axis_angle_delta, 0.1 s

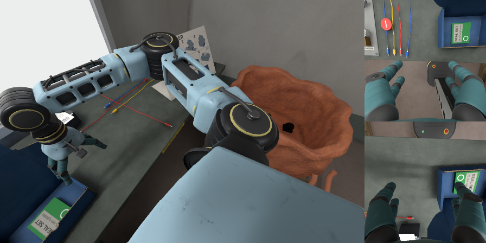R 454 -101 156, 1 0 -100, -1 100 0, 112, tips 19 -65 131, 19 64 132, -19 65 131, -19 -65 132. L 363 259 246, 17 -1 -99, -1 -100 0, 88, tips 18 52 131, 19 -52 131, -19 -52 131, -19 52 131. Base. Head -62 50. Camera 89 -67 581, 30 -57 -77, -88 -47 0

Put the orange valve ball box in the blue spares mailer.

right position: -0.5 -2.9 0.5; rotation: -0.46 0.71 -0.54 1.0; thumb: 0.0 0.0 0.0; index: 0.0 0.0 0.0; middle: 0.0 0.0 0.0; ring: 0.0 0.0 0.0
left position: 0.0 -0.1 0.0; rotation: 0.96 0.20 0.18 0.1; gripper: 8.8; thumb: 0.0 0.0 0.0; index: 0.0 0.0 0.0; middle: 0.0 0.0 0.0; ring: 0.0 0.0 0.0
base: 0.0 0.0 0.0
head: 0.1 0.0
